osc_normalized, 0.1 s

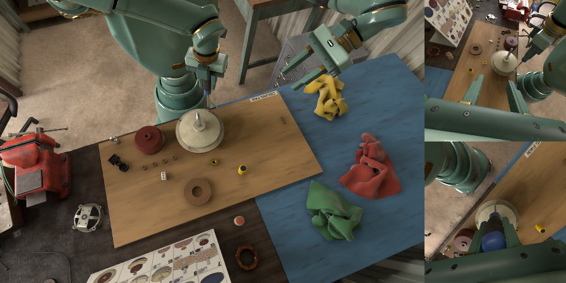R 363 51 245, 0 0 -100, 58 82 0, 29. L 501 238 360, -1 -71 -70, -100 1 0, 45. Base. Camera 770 -78 801, -36 13 -93, 34 94 0

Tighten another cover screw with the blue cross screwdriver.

[0.001, -0.024, 0.008, 0.004, 0.005, 0.324, 0.66, 0.000, 0.000, 0.000, 0.000, 0.000, 0.000, 0.18, 0.000, 0.000, 0.000]
